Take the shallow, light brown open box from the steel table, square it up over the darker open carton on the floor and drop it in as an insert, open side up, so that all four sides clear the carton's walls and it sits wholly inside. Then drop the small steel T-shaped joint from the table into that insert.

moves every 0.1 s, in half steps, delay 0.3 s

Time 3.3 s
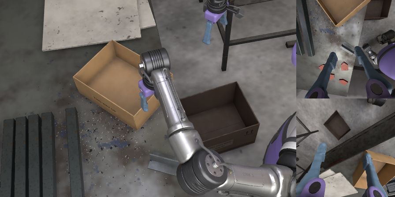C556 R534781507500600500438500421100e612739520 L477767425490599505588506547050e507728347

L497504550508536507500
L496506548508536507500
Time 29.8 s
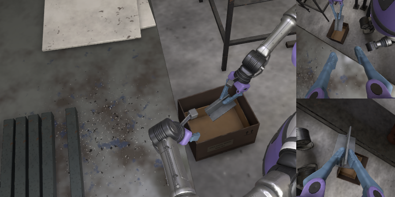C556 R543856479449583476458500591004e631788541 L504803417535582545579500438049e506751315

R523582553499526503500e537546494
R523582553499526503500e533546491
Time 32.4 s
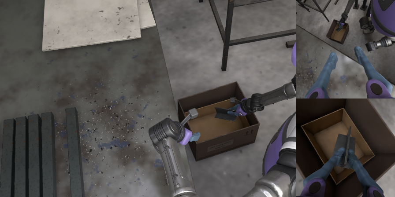C556 R565967534449582528549500587004e629854493 L504803417535582545579500438049e506751315

hold
hold
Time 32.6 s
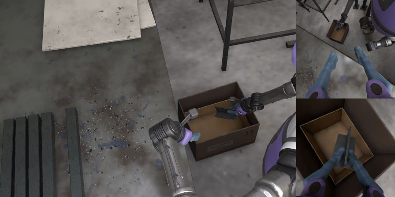C556 R565967534450582528549500587004e629854494 L504803417535582545579500438049e506751315

hold
hold
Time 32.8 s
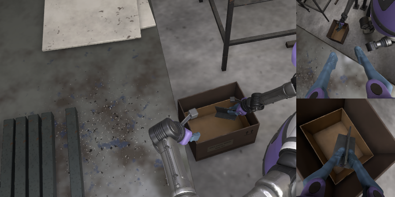C556 R565967534449582528549500587004e629854494 L504803417535582545579500438049e506751315

R499498503
hold
hold
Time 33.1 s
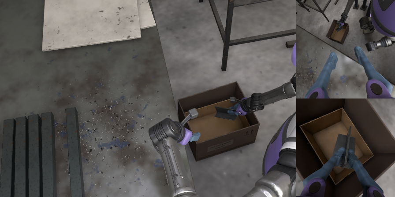C556 R565967534449582528549500587004e629854494 L504803417535582545579500438049e506751315

hold
R499498503501500502540
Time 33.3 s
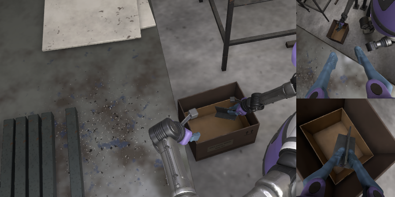C556 R565967534449582528549500587004e628854494 L504803417535582545579500438049e506751315

R498498501501500502540
R498498501500500500540
R502500499500500500539
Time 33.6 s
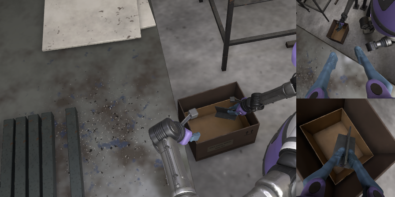C556 R565967534449581528549500587004e628854494 L504803417535582545579500438049e506751315

hold
hold
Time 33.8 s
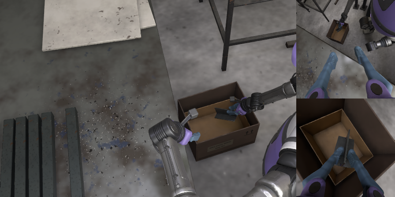C556 R564966534449581528549500587022e628854494 L504803417535582545579500438049e506751315

R501500493498500496500
R502488495497500495500
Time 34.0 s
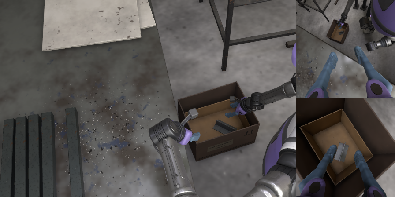C556 R565966534449581528549500587050e629854494 L504803417535582545579500438049e506751315

R501474502497500495500
R502458508495500489500e562508504
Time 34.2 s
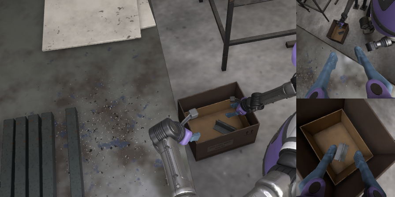C556 R565966534449581528549500587050e629854494 L504803417535582545579500438049e506751315

R501440502491500485500e563500517
R503430501490500483500e554490530
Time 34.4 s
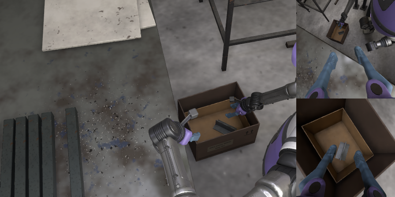C556 R565964534451583527549500587050e633855494 L504803417535582545579500438049e506751315

R501432497490500483500e538486533
R502446495491500485500
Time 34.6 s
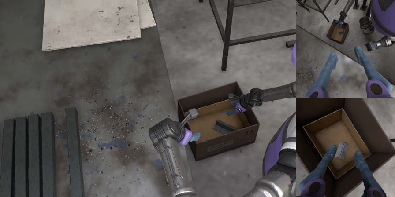C556 R565959534455586525549500587050e640856494 L504803417535582545579500438049e506751315

R501460497492498488500
R499476498495500494500
